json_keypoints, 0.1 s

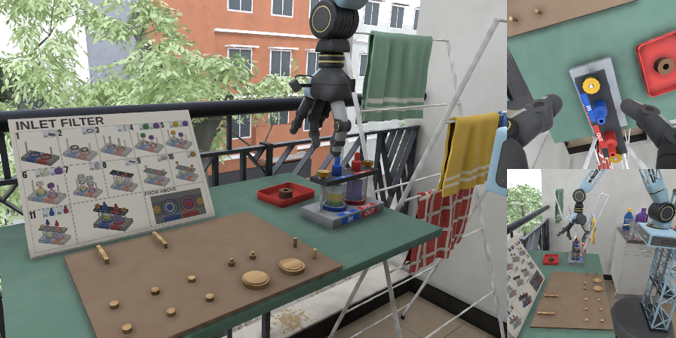R 621 102 207, 0 0 -100, 98 -21 0, 72, tips 0 -48 175, 30 125 157, 0 47 178, -30 125 157. Base. Camera -64 698 386, 83 -48 -27, -50 -87 2
{"arm": {"points": [621.1, 102.3, 327.3, 576.3, 111.8, 207.2, 666.6, 92.5, 207.5], "thumb": [0.0, -48.4, 175.4], "index": [30.3, 124.5, 157.1], "middle": [0.0, 47.1, 177.9], "ring": [-30.3, 124.9, 156.8]}, "base": [0.0, 0.0, 0.000]}

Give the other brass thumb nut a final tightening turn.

{"arm": {"points": [622.8, 102.5, 352.7, 567.3, 105.0, 233.1, 676.5, 100.2, 232.3], "thumb": [0.0, -56.9, 175.4], "index": [30.3, 124.6, 157.6], "middle": [0.0, 54.6, 177.8], "ring": [-30.3, 124.2, 157.2]}, "base": [0.1, 0.0, 0.000]}
